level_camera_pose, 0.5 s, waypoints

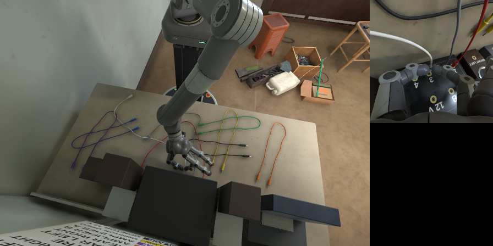R -2 817 151, 22 74 -64, 92 -37 -11, 4, tips 0 -17 158, 30 124 157, 0 10 162, -30 124 157. Base. Camera 863, 0 90 43, 100 0 0
R500704288522574436592463489004t500500500i500500500m500500500r500500500 B500500500

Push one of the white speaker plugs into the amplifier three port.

R499704286522573436592463489000t500508495m500488492r500502499
